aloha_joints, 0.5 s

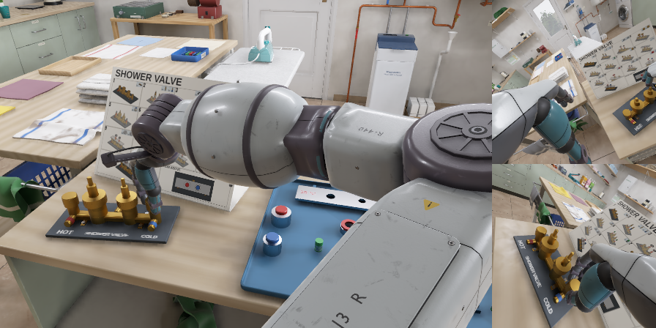R joints 145 38 -107 110 80 -49 38, 750 3 70, 1 0 -100, 76 65 0, 21, tips 23 37 153, 34 78 155, 8 78 154. L joints 132 67 -57 113 81 -98 42, 673 348 315, 0 0 -100, -100 0 0, 119, tips 21 14 152, 30 -130 154, 6 -130 154. Torso joints 275. Camera 165 -341 547, 84 19 -51, 22 -98 -1
[2.310, 1.165, -1.001, 1.977, 1.406, -1.709, 0.741, 1.00, 0.021, 0.014, 0.152, 0.030, -0.130, 0.154, 0.006, -0.130, 0.154, 2.536, 0.664, -1.874, 1.912, 1.396, -0.850, 0.657, 0.17, 0.023, 0.037, 0.153, 0.034, 0.078, 0.155, 0.008, 0.078, 0.154, 0.275]

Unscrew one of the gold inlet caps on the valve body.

[2.310, 1.165, -1.001, 1.977, 1.406, -1.710, 0.741, 1.00, 0.021, 0.014, 0.152, 0.030, -0.130, 0.154, 0.006, -0.130, 0.154, 2.539, 0.663, -1.875, 1.917, 1.373, -0.861, 0.708, 0.19, 0.023, 0.036, 0.153, 0.034, 0.079, 0.155, 0.008, 0.079, 0.154, 0.275]
